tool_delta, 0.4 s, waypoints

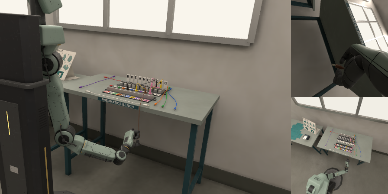R 3 769 1451, 67 29 68, -27 -76 59, 13, tips 22 34 129, 23 79 131, 8 53 89, -13 48 80. Base. Camera 1400, 2 31 95, 100 -7 0

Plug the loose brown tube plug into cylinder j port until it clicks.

R500500499500500500496t501504499i501495498m500499499r500500499 B500500500
